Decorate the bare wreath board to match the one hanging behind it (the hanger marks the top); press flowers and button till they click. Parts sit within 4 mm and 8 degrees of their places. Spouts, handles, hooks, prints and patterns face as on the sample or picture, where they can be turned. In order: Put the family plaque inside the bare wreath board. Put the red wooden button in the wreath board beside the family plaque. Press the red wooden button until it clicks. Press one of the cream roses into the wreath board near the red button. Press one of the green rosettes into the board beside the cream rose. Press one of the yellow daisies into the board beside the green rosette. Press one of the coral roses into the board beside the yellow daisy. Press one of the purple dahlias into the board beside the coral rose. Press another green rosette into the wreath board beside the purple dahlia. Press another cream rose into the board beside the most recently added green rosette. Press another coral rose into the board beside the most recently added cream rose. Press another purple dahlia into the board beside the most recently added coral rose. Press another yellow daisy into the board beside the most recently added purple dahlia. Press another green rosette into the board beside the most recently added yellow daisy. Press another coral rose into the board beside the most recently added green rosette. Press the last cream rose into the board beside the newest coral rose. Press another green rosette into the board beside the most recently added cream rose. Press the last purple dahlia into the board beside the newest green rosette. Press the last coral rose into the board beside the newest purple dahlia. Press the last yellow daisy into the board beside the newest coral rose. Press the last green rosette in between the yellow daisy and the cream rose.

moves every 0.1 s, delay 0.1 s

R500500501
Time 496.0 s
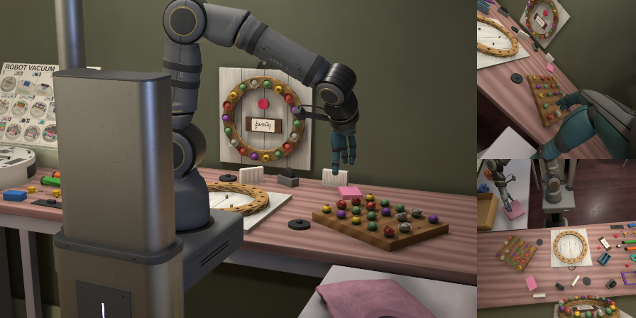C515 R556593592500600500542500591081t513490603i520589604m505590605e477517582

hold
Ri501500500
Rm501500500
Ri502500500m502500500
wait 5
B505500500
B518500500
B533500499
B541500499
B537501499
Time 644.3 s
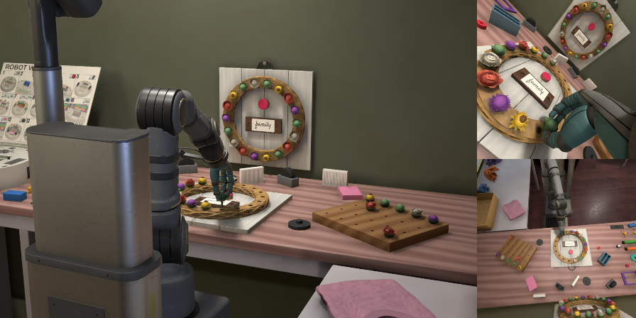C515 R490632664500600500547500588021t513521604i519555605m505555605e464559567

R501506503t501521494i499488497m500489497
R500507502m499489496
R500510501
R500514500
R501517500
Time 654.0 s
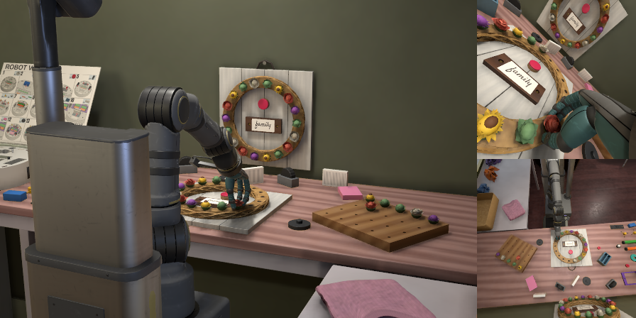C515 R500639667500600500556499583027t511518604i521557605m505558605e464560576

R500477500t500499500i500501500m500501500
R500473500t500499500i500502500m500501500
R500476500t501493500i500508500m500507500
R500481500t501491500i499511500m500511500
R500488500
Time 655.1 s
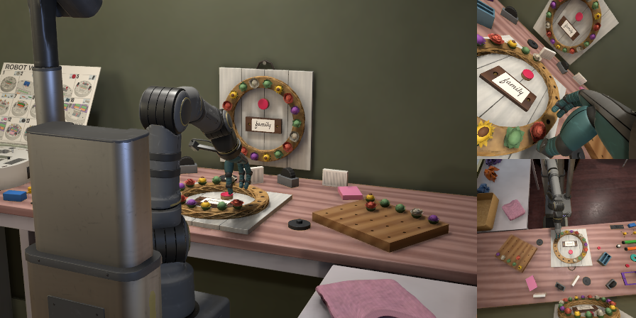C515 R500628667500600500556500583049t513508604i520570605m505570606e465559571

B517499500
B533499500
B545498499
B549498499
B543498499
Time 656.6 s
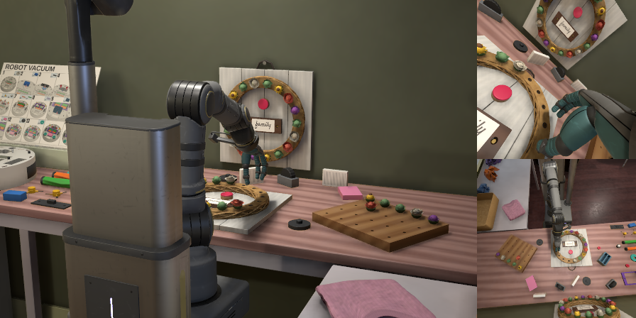C515 R512628687501600500556500583049t513508604i520570605m505570606e477559592

R548500486500508500500
R559501483500510500500
R563501481500510500500
R566501480500511500500
R566500480500511500500
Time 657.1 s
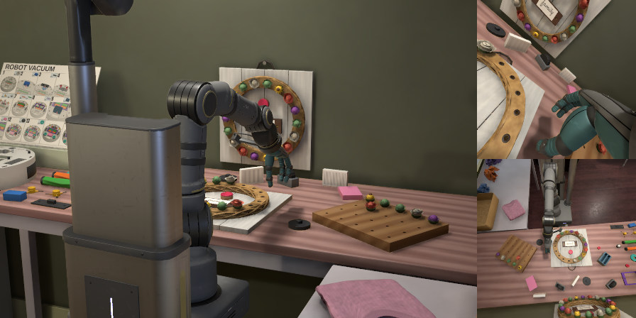C515 R532628681500600500565500576049t513508604i520570605m505570606e477560597

R566500480500511500500
R566501480500511500500
R566501480500511500500
R566501480500511499500
R566501480500510499500
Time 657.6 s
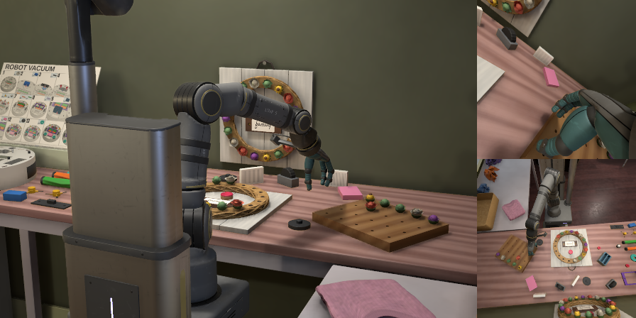C515 R559629673499600500576501565049t513508604i520570605m505570606e482563608

R566501480500510499500
R566501480500511500500
R565501481500511500500
R565501480500511500500
R565501480500511499500
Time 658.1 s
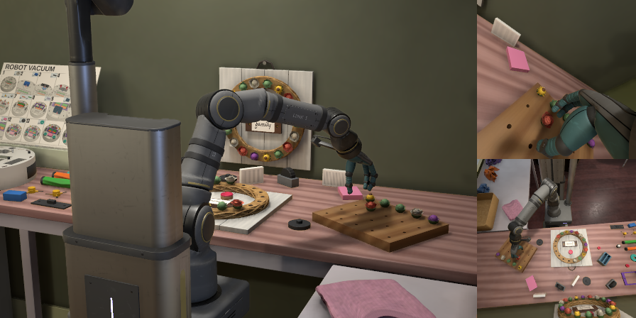C515 R585629665500600500585501553049t513508604i520570605m505570606e496571618

R566501480501511499500
R564503481501511499500
R556511483501511499500
R545518486500510500500
R529520491500508500500
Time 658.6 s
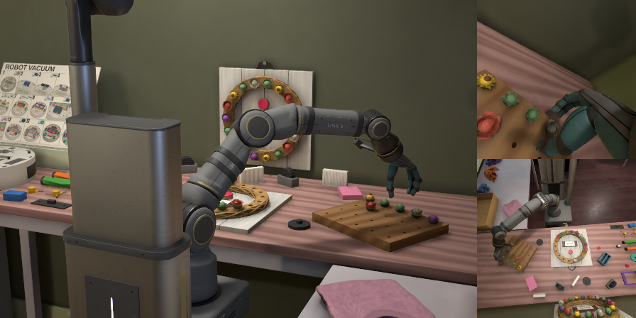C515 R610631657500600500592500540049t513508604i520570605m505570606e514586621

R516517495
R506511499
R502506500500501499500
R500502500
hold
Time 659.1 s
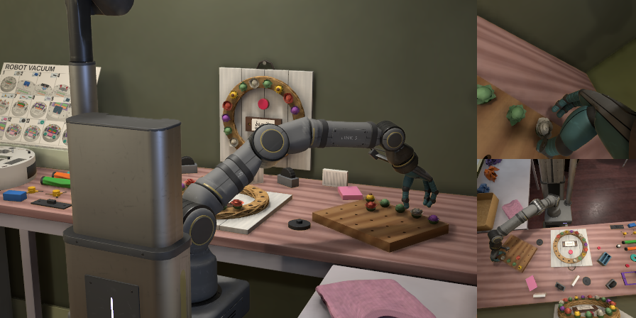C515 R616636656500600500594500534049t513508604i520570605m505570606e517590621

hold
hold
R500507500t500506500i500495500m500495500
R500514500
R500516500i500495500m500495500
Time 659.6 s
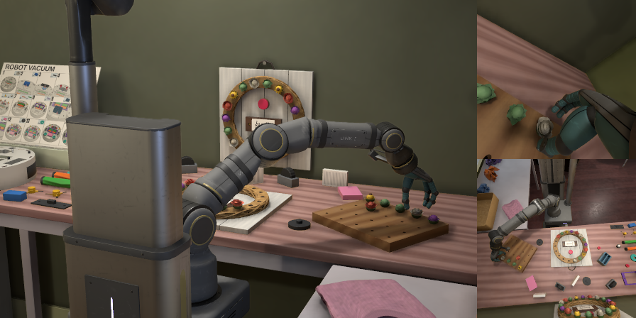C515 R616638656500600500594500534042t513512604i520566605m505567606e517590622

R500512500t500504500i500495500m500494500
R500506500t500504500i500495500m500494500
R500503500t500504500i500494500m500494500
Rt500504500i500494500m500494500
R500499500t500504500i500494500m500494500
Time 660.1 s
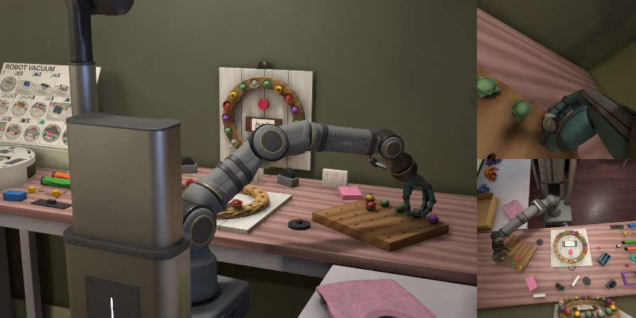C515 R616641656500600500594500534030t513517605i520559606m505559606e517590622

R500491500500499500500t500501500i500499500m500499500
R499481500500497500500t500507499i499497499m500497498
R495465500500493500500t501513497i499494498m500494497e498493495
R489454501500489500500t501517496i499492498m500492497
R472458504500487500500
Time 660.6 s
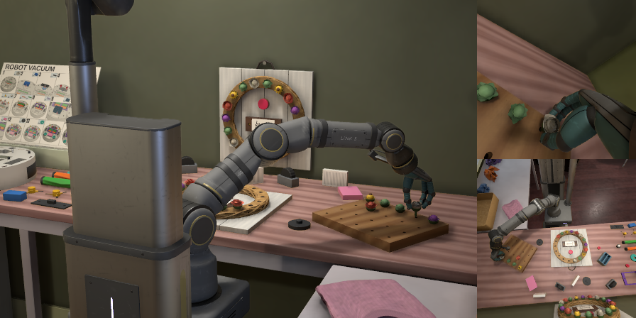C515 R614633656500600500592500540025t513519604i520557605m505557605e516588621

R455470507500486500500t501516496i499491498m500492497
R440486510500485500500
R434495510500485500500
R431499510500485501500
R431500510500485501500
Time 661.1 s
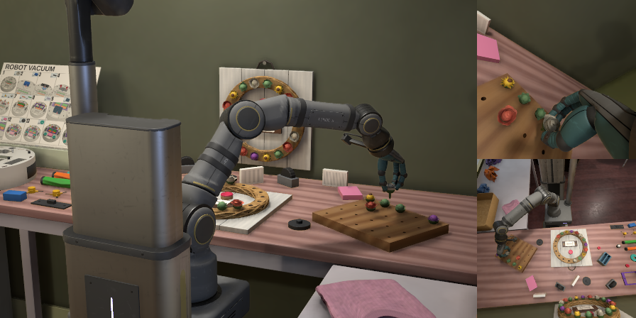C515 R593625659501600500582499557022t513521604i520555605m506556605e499572616

R431501511500485501500
R432501511500485501500
R432500511499485501500
R432500510499485501500
R432500510499485501500
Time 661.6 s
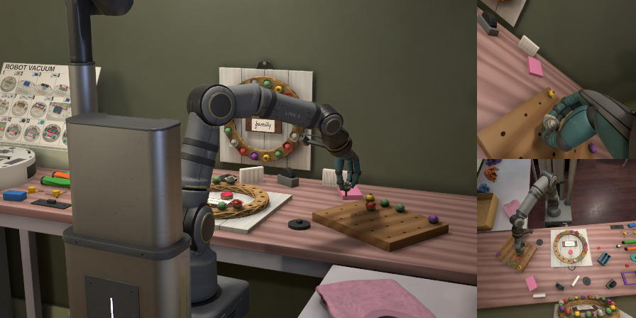C515 R565625663501600500568500573022t513521604i520555605m506555605e484562603

R432500510500485500500
R432500511500485501500
R432500511500485501500
R432500511500485501500
R432500511500485500500
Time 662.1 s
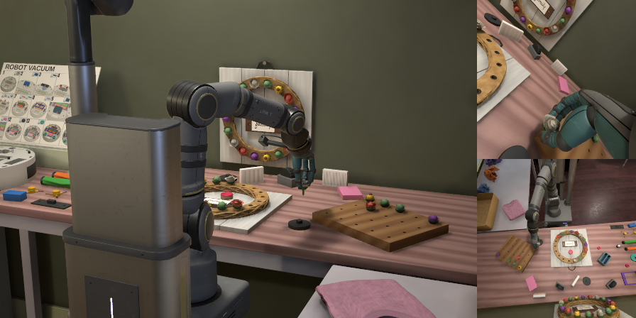C515 R538625668500600500552500586022t513521604i520555605m506555605e477559587

R433500510500485500500
R434501510500485500500
R442508509499485501500
R453516507499486501500
R470520505499489501500
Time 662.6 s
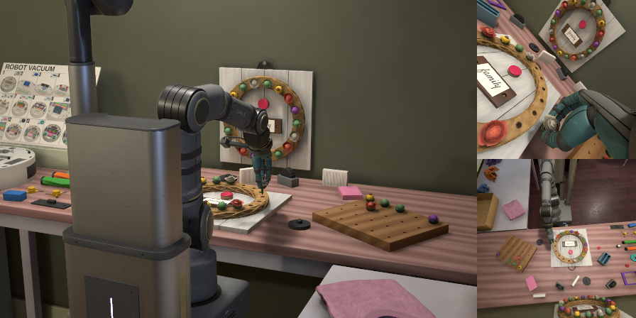C515 R513627672501600500533500594022t513521604i520555605m506555605e474560578

R484518502500493501500
R494511501
hold
hold
hold
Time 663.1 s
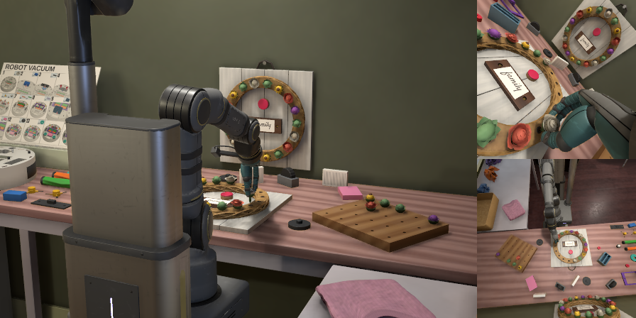C515 R509632672500600500527500596024t513519604i520556605m506556605e475560578

hold
R501503502t502521494i498490497m499490497
R501505503t502523493i498489497
R501507503
R501508501
R501512500
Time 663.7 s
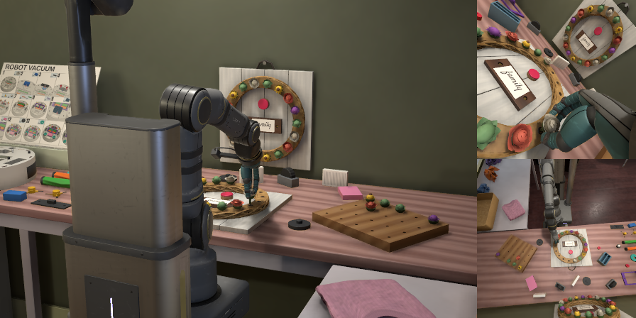C515 R509634673500600500527500596025t513519604i520557606m505557605e475560580

R501516500
R501517500
R501515500
R500510500
R500508500
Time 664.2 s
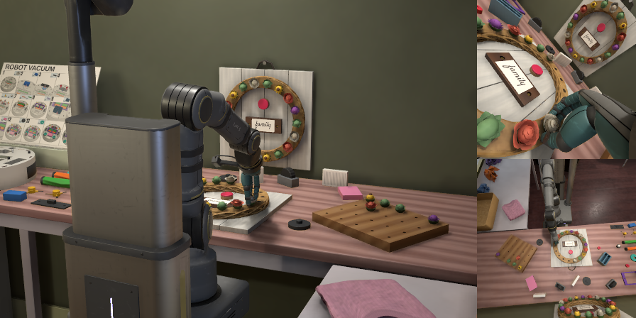C515 R509638673500600501527499596025t513519604i520557606m505557605e475559582

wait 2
R500503500t501518495i499491497m500492497
R500499500t500506499i500497499m500497499
R501491500499501500500t500499500i500501500m500501500
R504483500500503500500t500499500i500501500m500501500
R517475500500506500500t500498500i500502500m500501500
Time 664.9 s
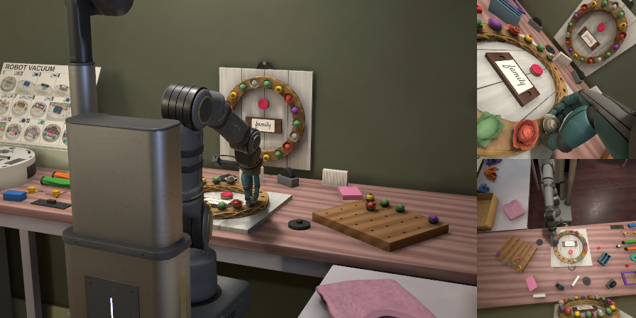C515 R509637673500600500528500596029t512517604i520559606m505559606e475560581

R535472498500510500500t500498500i500502500m500502500
R553480497500513500500t500495500i500506500m500506500
R565489496500515500500t500491500i500511500m500511500
R572496496500515500500t500493500
R575499496500515500500m501506500
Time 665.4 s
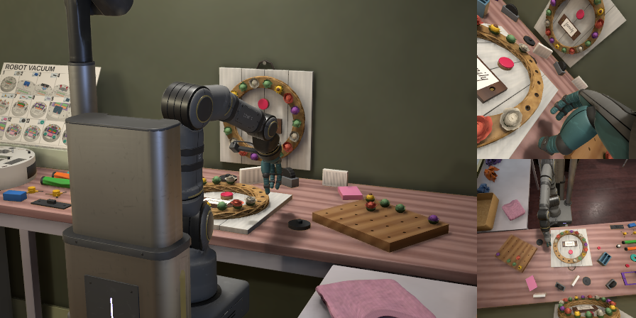C515 R528629672500600500544500590046t512510604i520569606m505568606e476559586

R575500495500515499500
R575500495500515499500
R575500495500515499500
R575500496500515499500
R575500496500515499500
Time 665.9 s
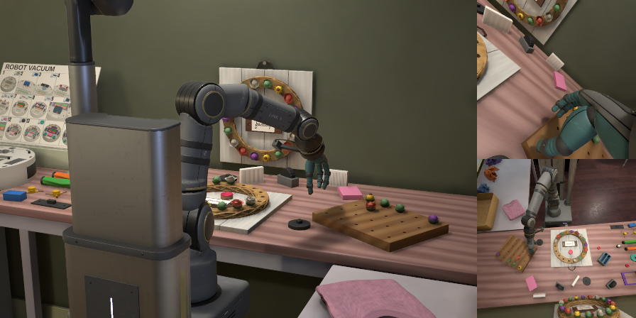C515 R558629670500600500561500579050t512508604i520570605m506570606e483562604

R575500496500515499500e532523543
R575500495500515500500e537528540
R575500496500515500500e541533536
R575500496501515499500e546538530
R573502496501515499500
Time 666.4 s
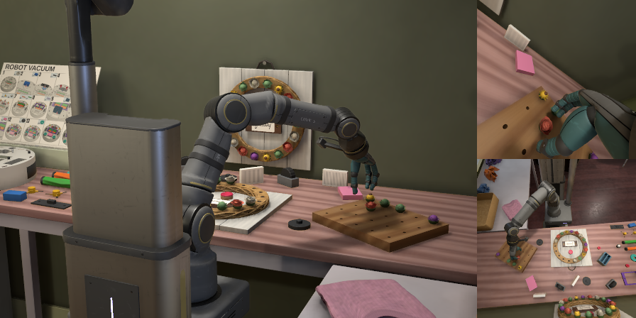C515 R589629668499600499577501564050t512508604i520571605m506570606e499573619

R563510496501515499500
R549518497500515499500
R531521498500511499500
R516518500500507499500
R507511500
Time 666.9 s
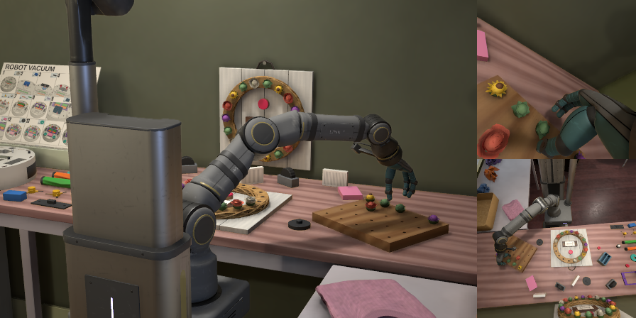C515 R607635667500600499587500550050t512508604i520571605m506570606e512587624

R502505500
R500502500500501500500
R500500500
hold
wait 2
R500507500t500507500i499495500m500495500
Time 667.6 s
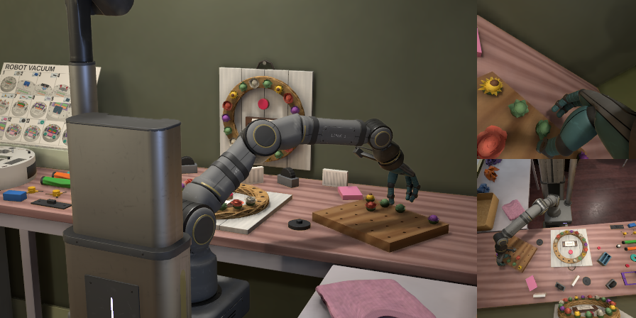C515 R608636667500600500587500549050t512508604i520571605m506570606e513588625

R500514501
R500516501i500495500m500495500
R500513500t500504500i500495500m500494500
Rt500504500i500495500m500494500
R500503500t500504500i500494500m500494500
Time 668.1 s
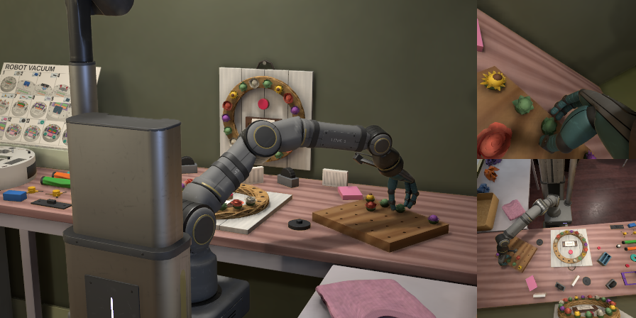C515 R608641667500600500587500549034t512516605i520563606m506562606e513588625

Rt500504500i500494500m500494500
R500498500t500504500i500494500m500494500
R500491500t500499500i500496500m500500499
R499480500501501500500t501507498i500497499m500497498
R496465501501502500500t501514497i499496498m500494497
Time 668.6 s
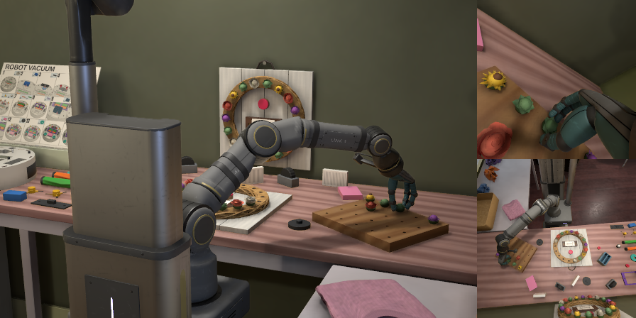C515 R608639667500600500587500548028t512517605i520557606m506558605e513588625

R488454502500503500500t502518496i499493498m499492498
R470459505500503500500
R450471508500504500500i499492498m499492498
R434486510500504500500t501515496i499492498m500492497
R427495510500504500500
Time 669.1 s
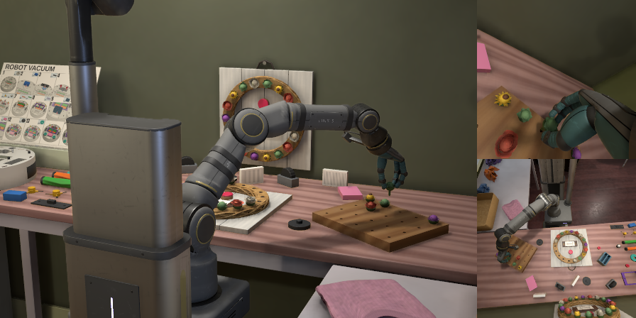C515 R595626669501600500590499544023t513521604i520556605m505556605e500578625

R425499510500504501500e438469489
R424500511499504501500
R424501511499504501500
R424501511499504501500
R425501511500504501500
